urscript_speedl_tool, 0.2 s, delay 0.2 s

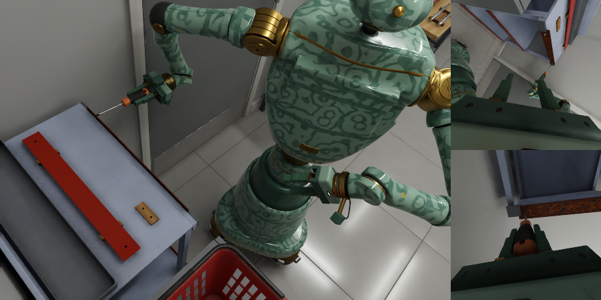R -182 932 841, -74 -3 -67, 67 10 -74, 33. L 295 802 467, -75 60 29, -59 -80 13, 50. Base. Camera 1838, 12 81 57, 99 -14 0

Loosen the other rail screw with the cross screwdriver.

speedl(in_tool([0.003, 0.002, -0.005, 0.03, -0.03, 2.08]), a=5) # right
rq_move(255) # right
speedl(in_tool([0.000, 0.000, 0.000, 0.00, 0.00, 0.00]), a=5) # left
rq_move(138) # left
set_base([0.000, 0.000, 0.00])
